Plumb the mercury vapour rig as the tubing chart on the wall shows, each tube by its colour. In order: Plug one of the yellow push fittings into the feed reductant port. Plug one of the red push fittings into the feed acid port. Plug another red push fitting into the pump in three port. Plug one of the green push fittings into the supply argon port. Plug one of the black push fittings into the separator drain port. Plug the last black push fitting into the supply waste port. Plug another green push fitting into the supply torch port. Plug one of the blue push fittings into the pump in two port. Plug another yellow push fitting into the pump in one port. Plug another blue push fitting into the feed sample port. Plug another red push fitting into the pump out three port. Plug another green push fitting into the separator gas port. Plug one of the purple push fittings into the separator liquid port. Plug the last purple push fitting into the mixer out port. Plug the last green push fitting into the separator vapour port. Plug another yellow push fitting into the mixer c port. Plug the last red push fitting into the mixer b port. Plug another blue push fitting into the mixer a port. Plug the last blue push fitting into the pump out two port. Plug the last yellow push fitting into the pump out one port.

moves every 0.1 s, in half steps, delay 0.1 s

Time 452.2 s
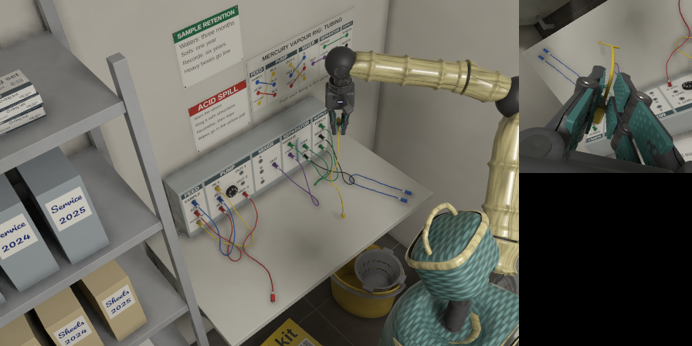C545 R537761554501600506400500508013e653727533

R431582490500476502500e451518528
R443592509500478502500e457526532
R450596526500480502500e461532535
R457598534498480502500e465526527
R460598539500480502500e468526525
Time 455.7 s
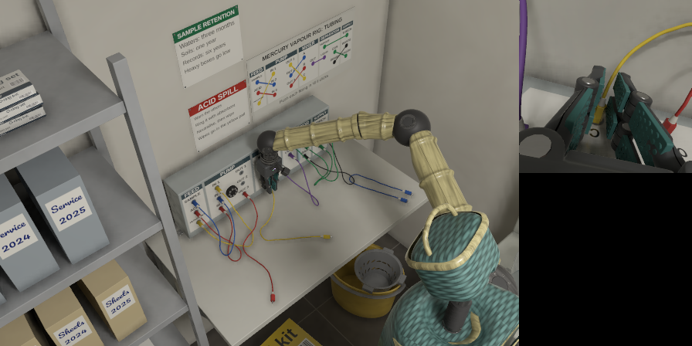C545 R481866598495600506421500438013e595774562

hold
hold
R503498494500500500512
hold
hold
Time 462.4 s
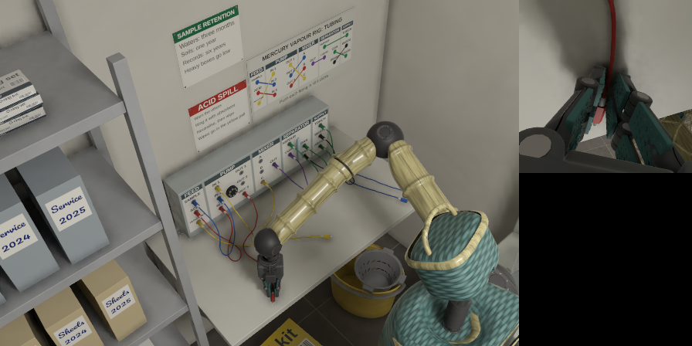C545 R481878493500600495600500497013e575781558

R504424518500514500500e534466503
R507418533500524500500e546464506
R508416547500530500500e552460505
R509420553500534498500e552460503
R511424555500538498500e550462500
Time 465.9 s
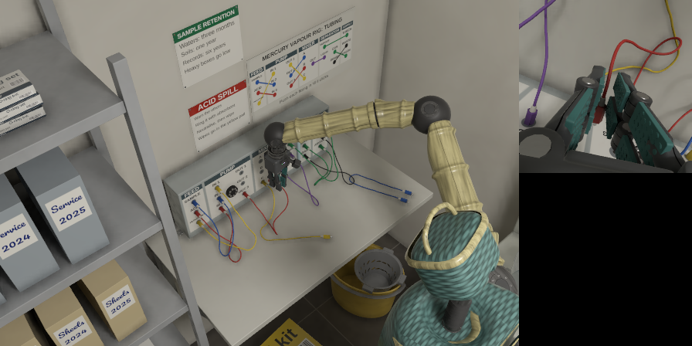C545 R490845582497600503431500428013e607759558

R477528556502522500500
R476524546500512500500
R477514528
R487504513502502502500
hold
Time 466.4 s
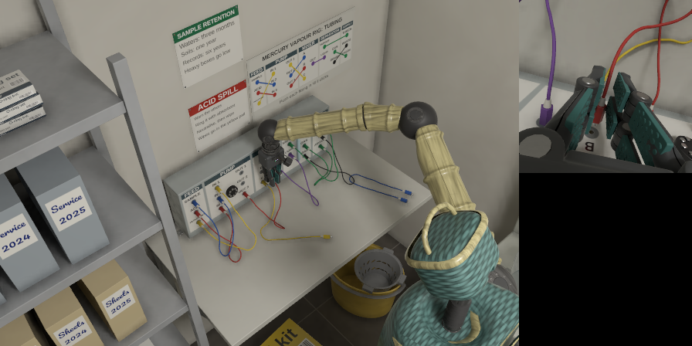C545 R484852593497600503421500438013e599765559

hold
R500500498
hold
hold
R493500507
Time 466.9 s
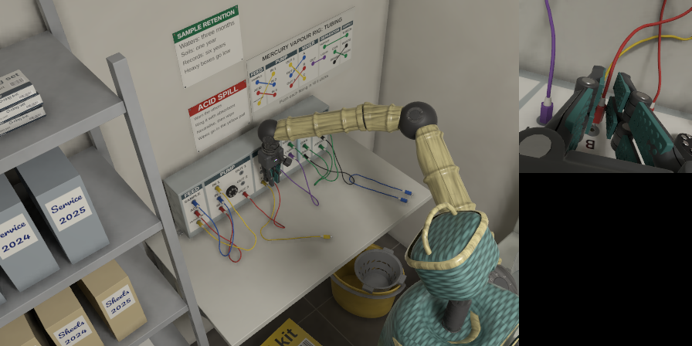C545 R484851594496600504421500439013e598765559

R487502515502498500500
R487502515504498502500
R489500511506500505500
R489498511506500505500
R487496515
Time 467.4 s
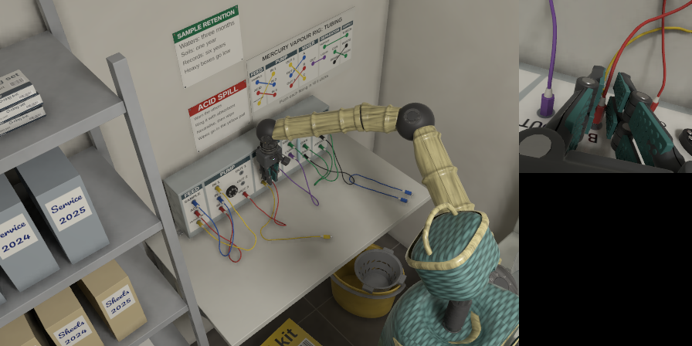C545 R482852596495600506421500439013e596765559

R487496513
hold
R498498502
R502498496e514500503
R505498494
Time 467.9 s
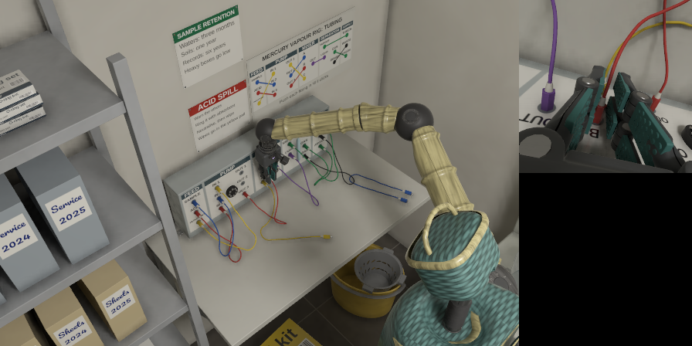C545 R481852597495600507421500439013e595765559

R503498494
hold
hold
R501498494500500500512
hold
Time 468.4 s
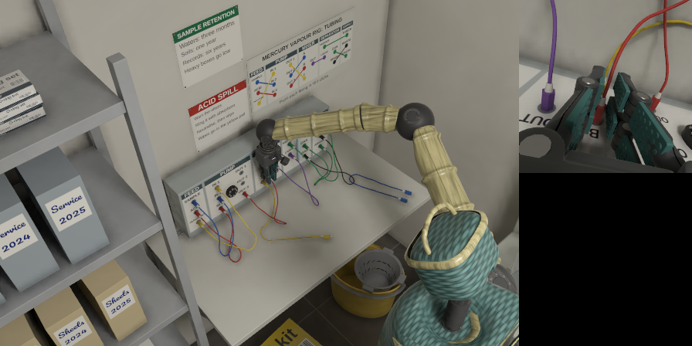C545 R481852597494600508421500439013e597765559

hold
hold
hold
hold
hold
R509478487
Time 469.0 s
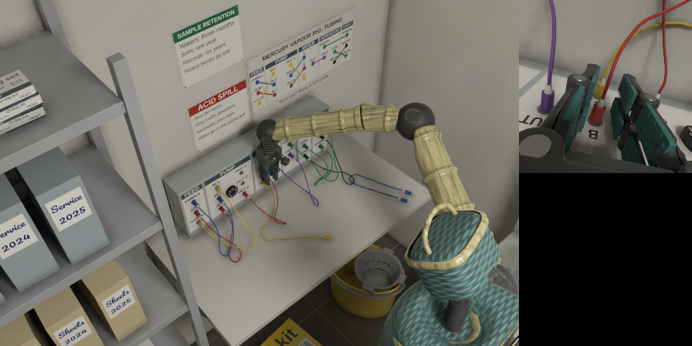C545 R482852597494600508421500439026e597765559

R522460478500502500500
R541462471500514500500
R555482471498528500500e551472496
R556500479498536500500e548480498
R555510489498538498500e540482498
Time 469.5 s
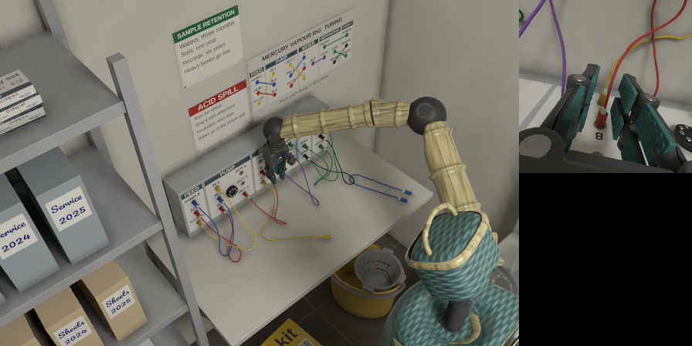C545 R488846592494600508417500445026e605759558

R553512491498538498500e536484497
R551510488498538498500e536484497
R551510488498538498500e534488497
R551510492498540500500
R551512492498538500500
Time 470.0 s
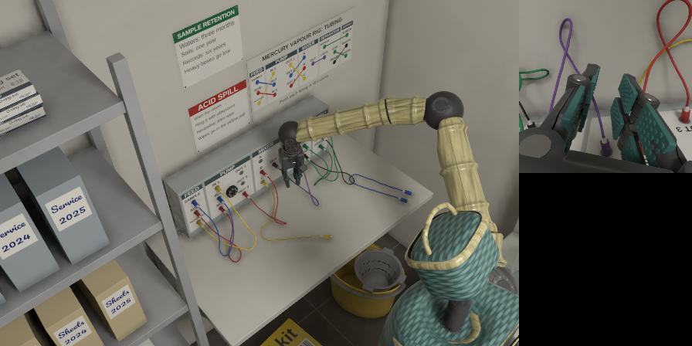C545 R504848588498600508402500481026e616754557

R553512493498538498500
R551512492498538498500e533490495
R549510494500538500500e537492495
R553512497500538500500e537492495
R553510497498538500500e535490495
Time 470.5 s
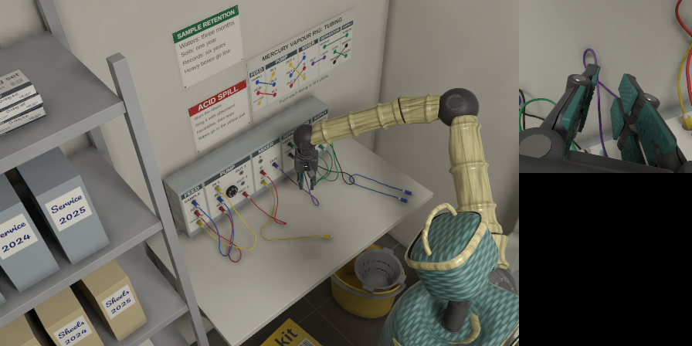C545 R518852586501600507401500516026e626751555

R551510494498538500500e535492495
R551510496498538500500e535492493
R553512497498538500500e535494493
R552510499498538500500e537494493
R552512501500538498500e537494493
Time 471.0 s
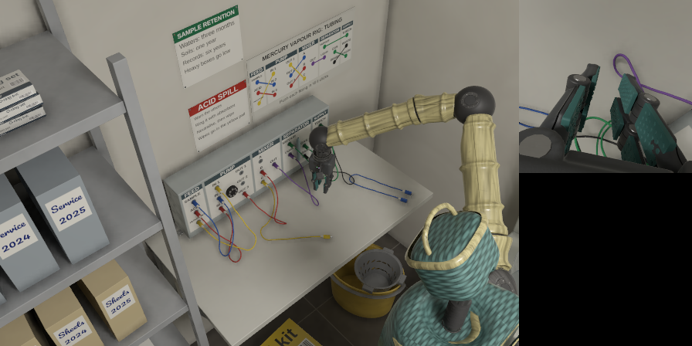C545 R532855585502600505413499550026e636749553

R554510501500538498500
R554512499498538500500
R554510501498540500500
R554512501500538500500e541498492
R554510503500538500500e545502492
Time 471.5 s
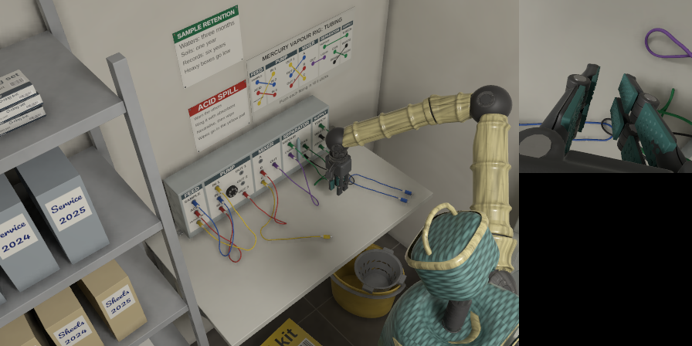C545 R546859586504600503437500578026e646747551

R556512501500538500500e543500490
R558510503500538500500e543498488
R558510501498538500500e543500488
R558510501498538500500e543500488
R558512503500538500500e543500486
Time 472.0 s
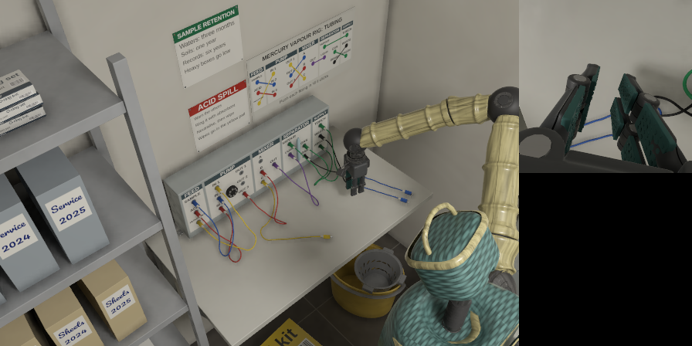C545 R562862586504600501468500595026e659747548

R558512503500538500500e544500484
R558510503500538500500e544502484
R560510503500538500500e544500482
R562510503500538500500e544500480
R562512503500538500500
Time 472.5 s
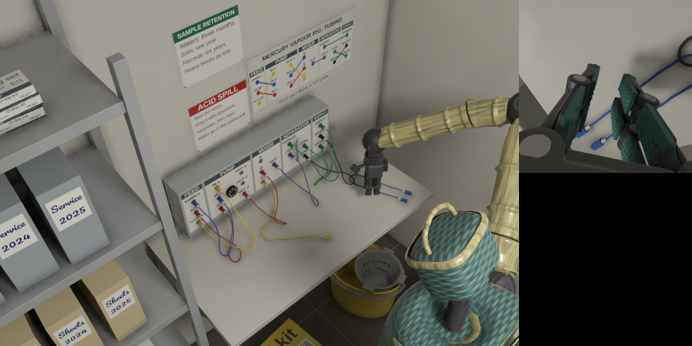C545 R578865587502600500503500600026e671748544

R562512503500538500500e517470471
R562512501500538498500e481436460
R558510499500536498500e450416455
R552510499500532500500e439420459
R540510502502524500500e450446474
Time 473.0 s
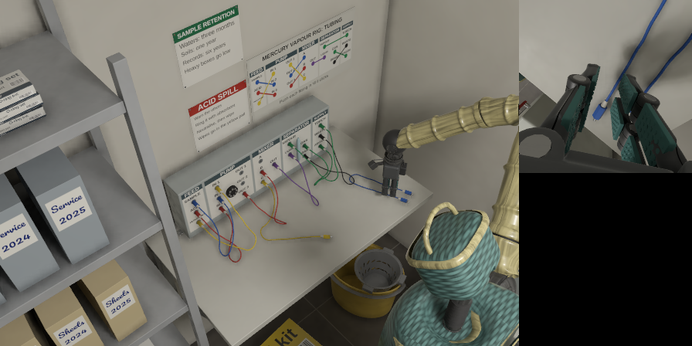C545 R595869588502600499537501593026e672737535

R526514502502514498500e465472489
R512512501500506498500e480490498
Re492496499
R498498498500500500500
hold
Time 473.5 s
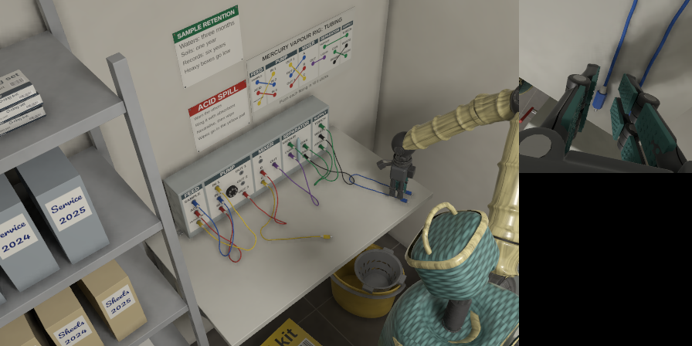C545 R601872588502600499549500587026e665730531

R500502500
R500516502500504500500e469492505
R500530502500508500500e447488509
R498534500500508500500e449494512
R500528498e465498509
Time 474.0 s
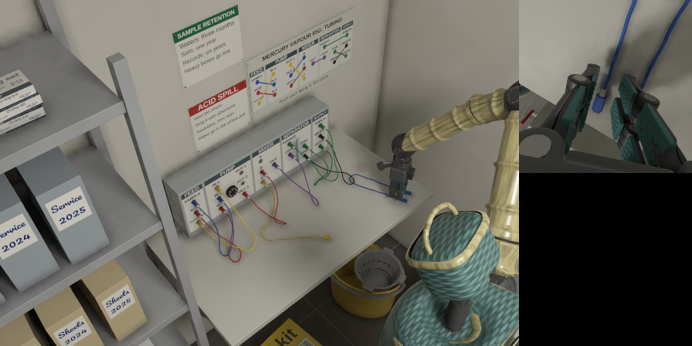C545 R601875588501600499551500586026e659729533

R502514498
hold
hold
hold
hold
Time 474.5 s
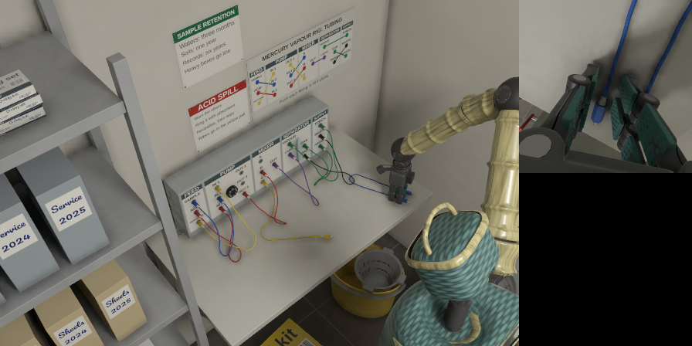C545 R601879588501600499553500585026e655728534

R500500500500500500474
hold
hold
hold
hold
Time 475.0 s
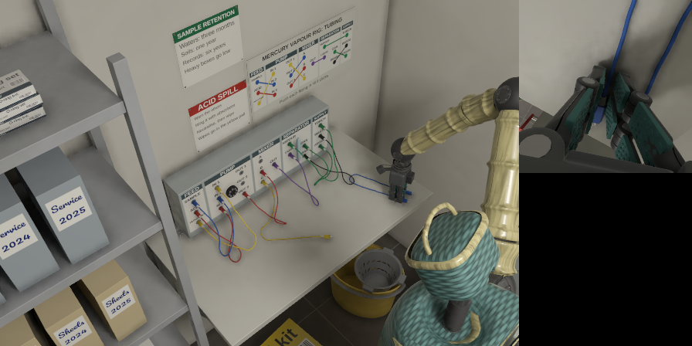C545 R601879588501600499553500585013e655729534

hold
R496474500e479476482
R492446499500496498500e461454462
R474422496500486498500e448442449
R457416492500476500500e440444447
R444420495500468500500e432448450
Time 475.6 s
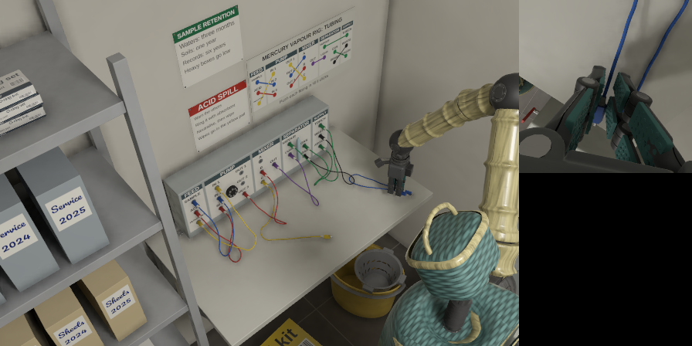C545 R598867588501600499547500588013e648721527

R440426497498464500500e448460457
R440432495498462500500e480476472
R438430493500460500500e504486480
R440436493500462500500e511492487
R440442493500462500500e509498493
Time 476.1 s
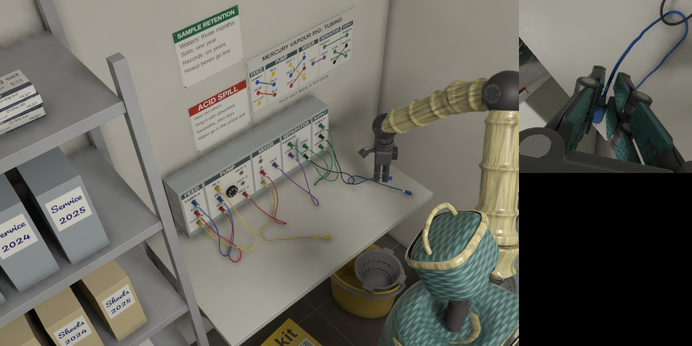C545 R582847587502600500514500599013e638711517

R440450495500462500500e506500499
R442454495500462500500e502502504
R442464493498462500500e497506510
R442470493500462500500e495508514
R444478495500462500500e493510515
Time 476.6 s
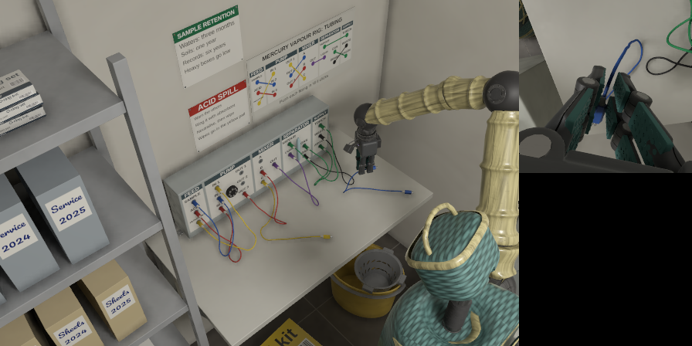C545 R566835585503600500478500598013e638711517

R444484495500462500500e488512517
R446492493500462500500e486514521
R446496493500462500500e484514521
R446498495500464500500e482516523
R446500495500462500500e482518524
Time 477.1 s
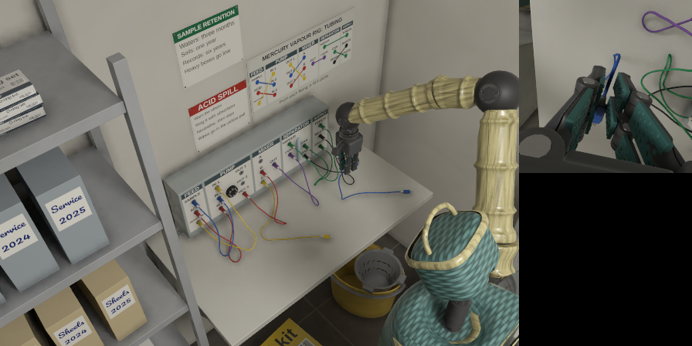C545 R551832584503600502445500584013e634714521

R448500495500462500500e482516523
R448498495500462502500e482518523
R448500495500462502500e482518523
R450500496502462500500e480518522
R450500498502462500500
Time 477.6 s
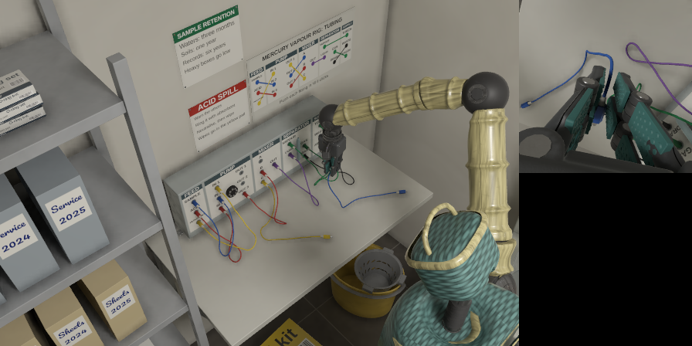C545 R537832583503600503420500560013e629718528

R450500498500462500500
R450500500500462500500
R450500500500462502500
R450500500500462502500e480524522
R452500500500462500500e480524522
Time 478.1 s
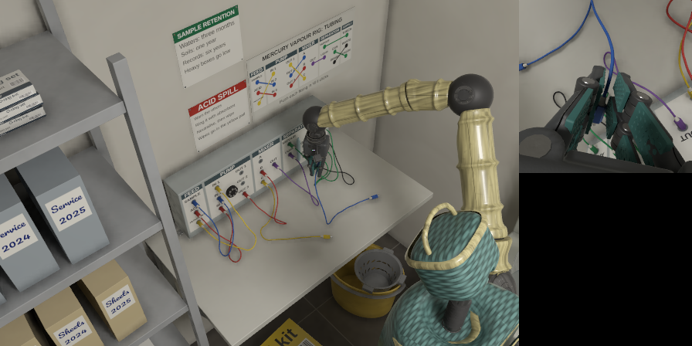C545 R524832583502600504404500527013e622723533

R452502502502462500500e476522522
R452504502502462502500
R450504502500462502500
R451504504500462500500
R451504506502462500500
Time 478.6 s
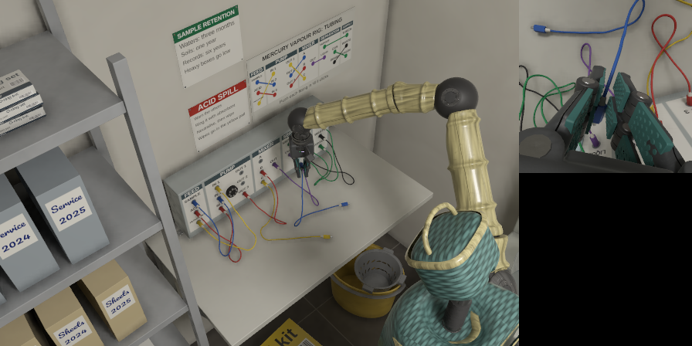C545 R510833584500600505400500492013e615730539

R451504504502464502500e474528518
R451506504500464502500e474532520
R451506508500462502500e470530519
R451506508500462500500e468528517
R449508508502462500500e466530517
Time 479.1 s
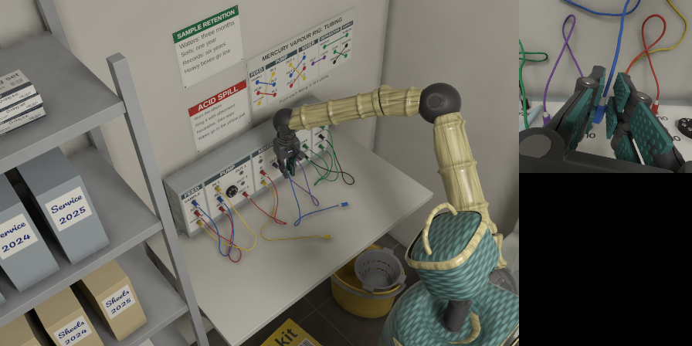C545 R497834586498600505409500458013e606737544

R448512520502468502500
R447514531502476502500
R457514532500486502500
R472512526
R489504513
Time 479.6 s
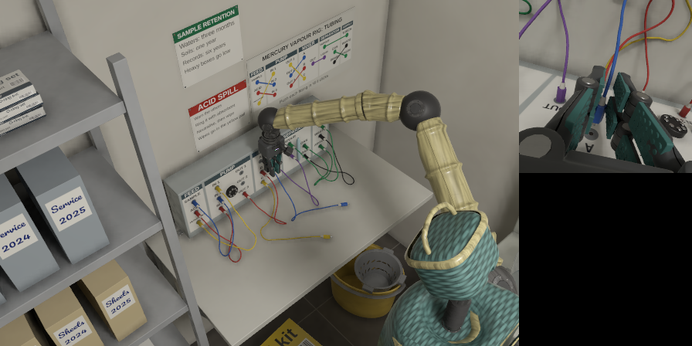C545 R485838593497600504421500438013e595746548

hold
hold
hold
hold
R493500505498500498500
R489500511496500496500
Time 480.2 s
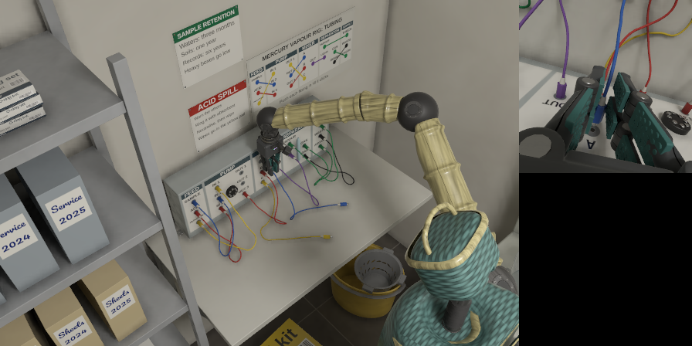C545 R484838594496600505421500439013e594747548

R485500513
R487500515
R486496517e488516505
R484498517
R486498517
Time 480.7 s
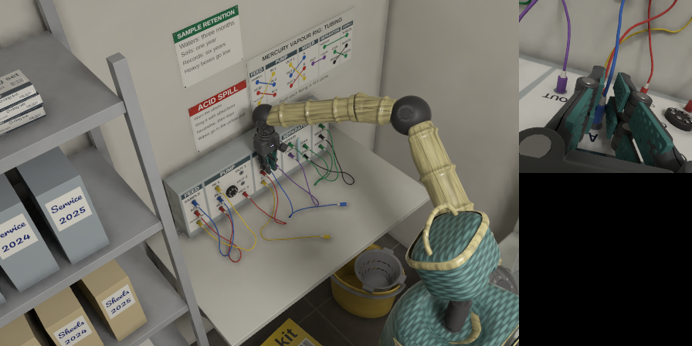C545 R482838597499600502421500438013e589751549

R491498509
R498498504
R500500498
R502498496
hold
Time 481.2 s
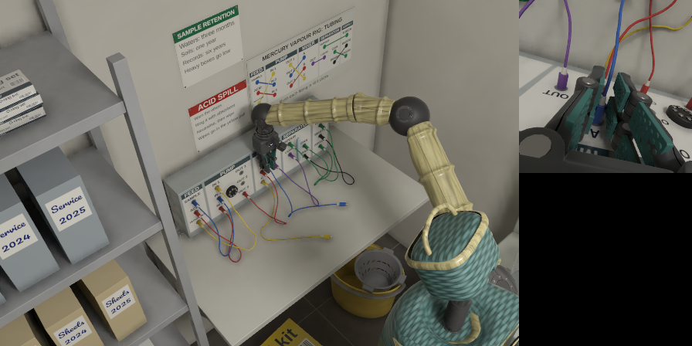C545 R481838598498600502421500439013e589751549

hold
R500498496500500500513
hold
hold
hold
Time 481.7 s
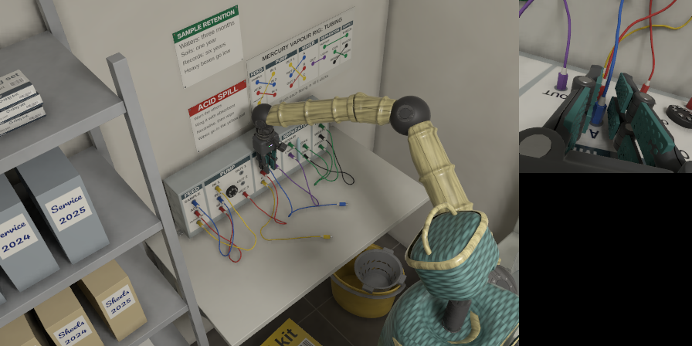C545 R481838597498600503421500439026e589751549

hold
hold
hold
R507478489
R518460477500502500500
R533462471500514500500
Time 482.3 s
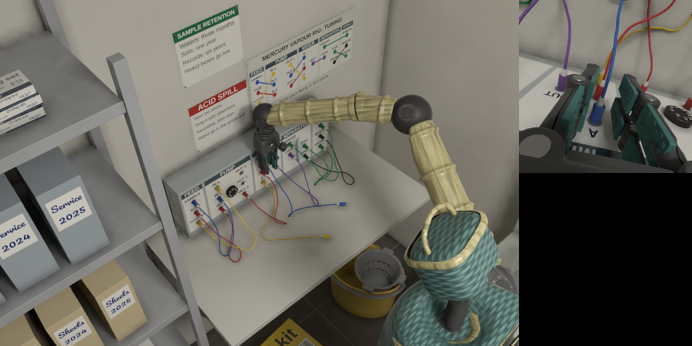C545 R482835596498600503421500439026e590750548

R541484469500528500500e539468489
R536502477500536500500e533474491
R533510485500538500500e523476490
R531512487500538498500e517478489
R529514487500538498500
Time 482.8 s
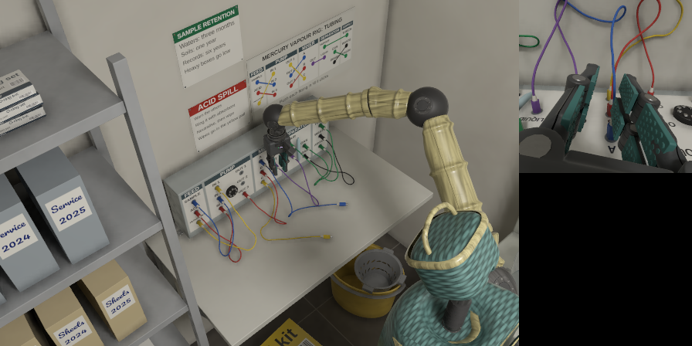C545 R492833590498600504407500463026e599741545

R529516487498538500500
R531518489500538500500
R531518491500538500500
R529520489500538500500
R529520491500538500500e509486491
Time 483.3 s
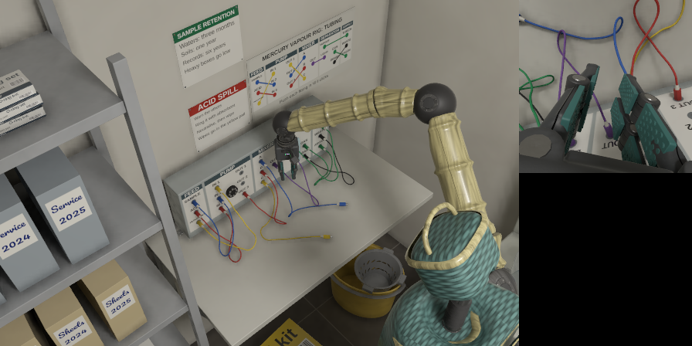C545 R500838587500600504400500498026e602735541

R531524493500538498500e507488491
R531522495500538498500e505488488
R529524492500538500500
R529526492500538500500
R531526495500538500500
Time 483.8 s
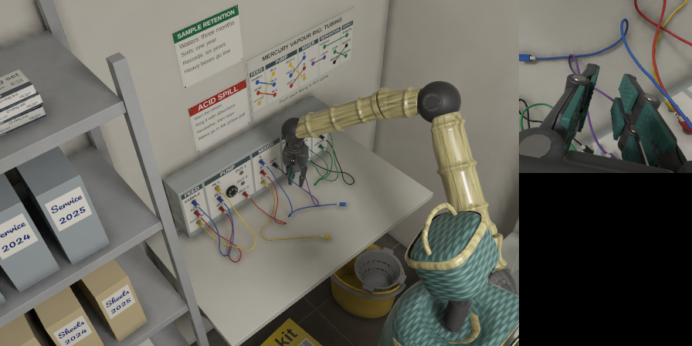C545 R508845585501600504406500533026e604732538

R533526495500538498500
R533526495500538498500e499490490
R530526497500538500500e501492492
R532526499500538500500e499490490
R532524499500538500500e495488490
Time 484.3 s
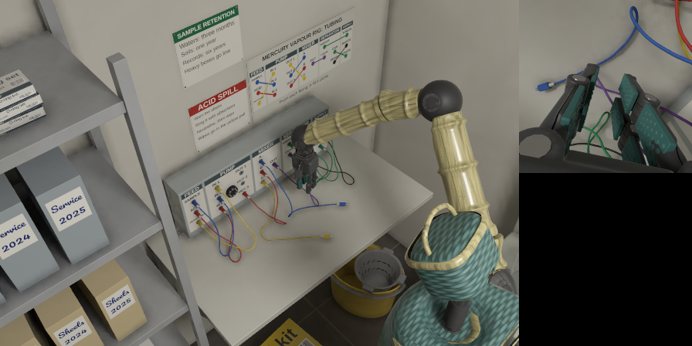C545 R516852584502600503424500565026e603728535

R532524497500538498500e495490490
R532524497500538498500e495490490
R536526499500538500500e495492490
R534524501502536500500e495492490
R534524499502536498500
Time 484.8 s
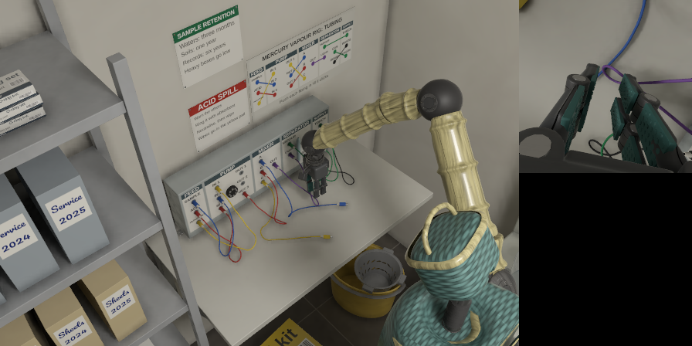C545 R525859584503600502451500587026e602726532

R536522499500538498500
R536522501500538500500
R538522499500538500500
R538520501500538500500e497496494
R534518501500534498500e498498498
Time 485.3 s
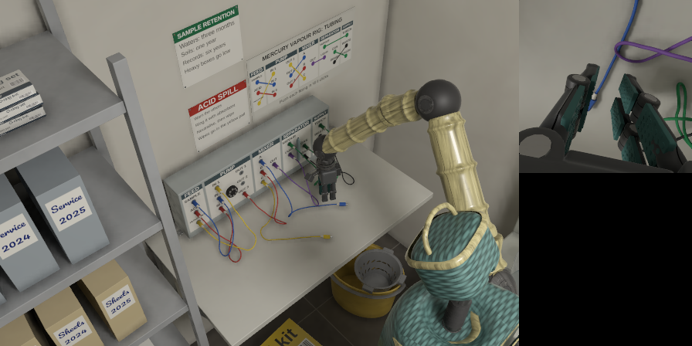C545 R536866584504600500485500599026e600724530

R532520501500530498500
R524522500500524500500
R514520499500514500500
R506512499500506500500
hold
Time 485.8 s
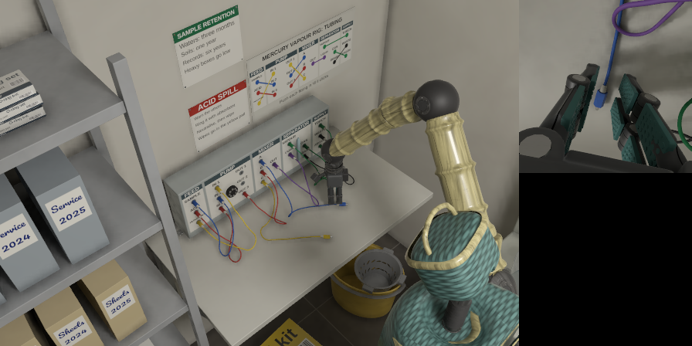C545 R542871584505600499506500600026e599724530

hold
R500516500
R498534500
R498540500500498498500
R500530500
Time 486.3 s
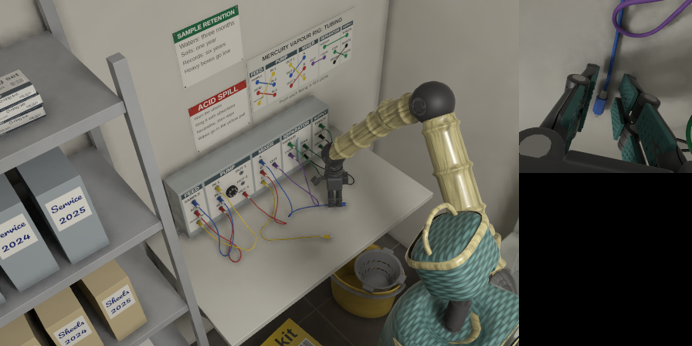C545 R542876584505600499506500600026e597726531

R500514498
hold
R500502500500500500474
R500502500
hold
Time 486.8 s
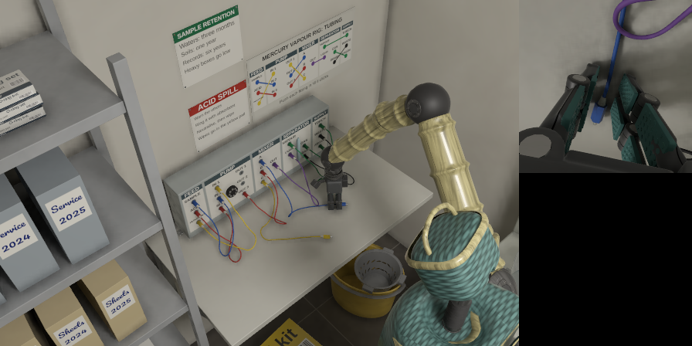C545 R542878584505600500506500600022e594728532

hold
hold
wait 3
R500476500e518490496
R500448500e529476485
R500424498e535464473
